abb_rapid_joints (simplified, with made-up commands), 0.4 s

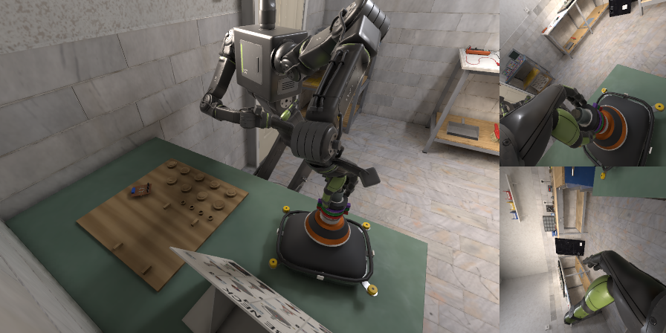R joints 39 -9 -90 95 -66 49 -118, 15 256 244, -93 11 34, -12 80 -59, 96, tips 15 -12 123, 21 106 124, 4 106 125, -13 107 122, -28 104 102. L joints -26 122 -17 74 125 -96 162, 254 625 238, 0 -1 -100, 99 10 -1, 52, tips 15 -14 124, 24 -80 125, 6 -80 125, -10 -40 62, -21 -40 56. Torso joints 451. Base. Camera 629 858 650, -40 -68 -62, -85 53 -3
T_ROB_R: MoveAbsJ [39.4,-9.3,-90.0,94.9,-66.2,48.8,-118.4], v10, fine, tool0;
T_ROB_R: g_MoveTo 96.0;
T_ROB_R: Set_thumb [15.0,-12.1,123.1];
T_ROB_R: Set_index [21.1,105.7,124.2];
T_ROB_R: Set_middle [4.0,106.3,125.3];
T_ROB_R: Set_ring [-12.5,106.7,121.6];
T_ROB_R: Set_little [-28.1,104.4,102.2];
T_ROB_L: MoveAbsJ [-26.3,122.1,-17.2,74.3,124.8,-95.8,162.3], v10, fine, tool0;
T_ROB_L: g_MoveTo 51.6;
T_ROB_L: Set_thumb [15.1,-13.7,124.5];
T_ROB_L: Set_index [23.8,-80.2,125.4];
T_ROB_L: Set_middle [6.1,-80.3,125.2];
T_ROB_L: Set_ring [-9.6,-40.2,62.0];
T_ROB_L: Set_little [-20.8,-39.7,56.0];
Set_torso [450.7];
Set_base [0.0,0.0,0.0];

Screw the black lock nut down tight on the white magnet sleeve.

T_ROB_R: MoveAbsJ [39.4,-9.3,-90.0,95.0,-66.2,48.8,-118.4], v10, fine, tool0;
T_ROB_R: Set_thumb [14.9,-12.0,123.1];
T_ROB_L: MoveAbsJ [-16.9,125.5,-23.8,90.1,110.3,-85.0,147.8], v200, fine, tool0;
T_ROB_L: g_MoveTo 36.8;
T_ROB_L: Set_thumb [15.1,-23.8,123.5];
T_ROB_L: Set_index [22.9,-73.4,124.6];
T_ROB_L: Set_middle [6.1,-74.6,124.3];
T_ROB_L: Set_ring [-9.6,-40.7,57.6];
T_ROB_L: Set_little [-20.7,-39.9,53.6];
Set_base [-0.1,0.0,0.0];
